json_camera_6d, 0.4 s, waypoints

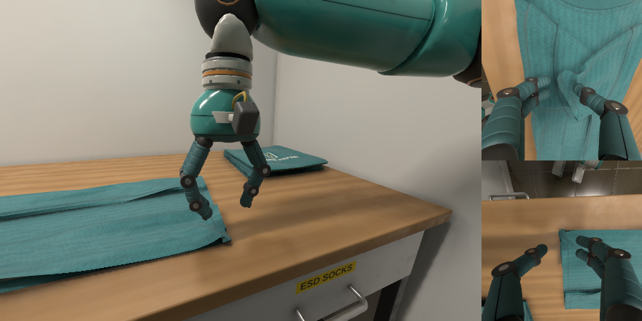R -21 57 246, -3 97 25, -94 6 -35, 43, tips 0 -31 145, 12 30 147, -12 30 147. L -536 89 123, -8 89 45, -33 -45 83, 34, tips 0 26 146, 12 -25 147, -12 -25 147. Base. Head 0 15. Camera 183, 0 -97 -26
{"right": {"position": [-0.021, 0.057, 0.246], "rotation": [0.348, 0.247, -0.904, -0.937, 0.057, -0.345], "gripper": 0.043, "thumb": [0.000, -0.031, 0.145], "index": [0.012, 0.030, 0.147], "middle": [-0.012, 0.030, 0.147]}, "left": {"position": [-0.536, 0.089, 0.123], "rotation": [-0.940, 0.086, -0.330, -0.332, -0.451, 0.828], "gripper": 0.034, "thumb": [0.000, 0.026, 0.146], "index": [0.012, -0.025, 0.147], "middle": [-0.012, -0.025, 0.147]}, "base": [0.000, 0.000, 0.000], "head": [-0.001, 0.263]}

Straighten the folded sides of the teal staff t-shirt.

{"right": {"position": [-0.021, 0.057, 0.246], "rotation": [0.348, 0.247, -0.904, -0.937, 0.057, -0.345], "gripper": 0.043, "thumb": [0.000, -0.031, 0.145], "index": [0.012, 0.029, 0.147], "middle": [-0.012, 0.029, 0.147]}, "left": {"position": [-0.528, 0.060, 0.172], "rotation": [-0.941, 0.085, -0.329, -0.340, -0.236, 0.910], "gripper": 0.034, "thumb": [0.000, 0.026, 0.145], "index": [0.012, -0.025, 0.147], "middle": [-0.012, -0.025, 0.147]}, "base": [0.000, 0.000, 0.000], "head": [-0.001, 0.263]}
